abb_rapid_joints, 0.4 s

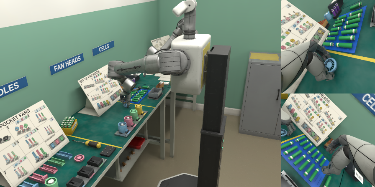R joints 75 92 -119 107 30 -7 68, 573 -499 168, 0 0 -100, 96 26 1, 56, tips 13 15 134, 25 87 136, 7 87 136, -11 43 71. L joints 80 1 -102 57 -125 34 -120, 575 -225 17, 0 0 -100, -77 64 0, 49, tips 13 -17 134, 26 -82 135, 7 -82 135, -11 -43 71. Torso joints 822. Base. Camera -234 1318 863, 37 -84 -40, -92 -39 -4
T_ROB_R: MoveAbsJ [75.0,92.4,-119.1,107.0,30.1,-7.5,68.2], vmax, fine, tool0;
T_ROB_R: g_MoveTo 56.1;
T_ROB_R: Set_thumb [12.7,14.5,134.0];
T_ROB_R: Set_index [25.5,86.6,135.9];
T_ROB_R: Set_middle [7.0,87.0,135.6];
T_ROB_R: Set_ring [-10.7,43.2,71.1];
T_ROB_L: MoveAbsJ [80.0,0.6,-102.5,57.5,-125.3,33.7,-119.8], vmax, fine, tool0;
T_ROB_L: g_MoveTo 49.4;
T_ROB_L: Set_thumb [13.0,-16.5,134.0];
T_ROB_L: Set_index [26.1,-82.3,135.2];
T_ROB_L: Set_middle [6.7,-82.0,135.4];
T_ROB_L: Set_ring [-10.7,-43.3,71.4];
Set_torso [822.0];
Set_base [0.0,0.0,0.0];

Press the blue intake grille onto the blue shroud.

T_ROB_R: g_MoveTo 56.3;
T_ROB_R: Set_thumb [12.9,14.1,134.1];
T_ROB_R: Set_index [25.5,86.5,135.9];
T_ROB_R: Set_middle [6.9,86.5,135.5];
T_ROB_R: Set_ring [-10.8,43.6,70.6];
T_ROB_L: MoveAbsJ [80.2,0.8,-102.4,57.8,-125.3,33.9,-119.7], vmax, fine, tool0;
T_ROB_L: g_MoveTo 30.5;
T_ROB_L: Set_thumb [17.4,-59.2,120.8];
T_ROB_L: Set_index [23.9,-61.4,130.0];
T_ROB_L: Set_middle [5.7,-62.8,128.2];
T_ROB_L: Set_ring [-10.7,-43.4,67.1];
